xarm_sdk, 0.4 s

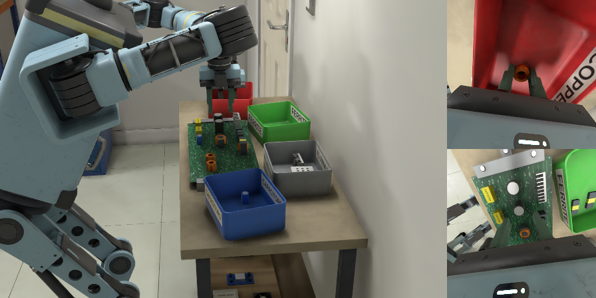R 419 73 80, 0 -1 -100, 99 -13 0, 45. L 484 273 -2, 0 0 -100, 99 -15 0, 28. Base. Camera 129 -1362 660, 18 88 -44, 98 -21 -2
right.set_servo_cartesian([419.3, 72.6, 80.2, -179.9, 0.5, 82.6])
right.set_gripper_position(351)
left.set_servo_cartesian([483.9, 273.2, -2.0, 179.8, -0.2, 81.5])
left.set_gripper_position(219)
base.move(0.0, 0.0, 0.0)

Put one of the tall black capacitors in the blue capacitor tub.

right.set_servo_cartesian([414.9, 79.7, 34.6, -179.8, 0.3, 82.6])
left.set_servo_cartesian([484.0, 273.1, -3.6, 179.8, -0.2, 81.5])
left.set_gripper_position(0)
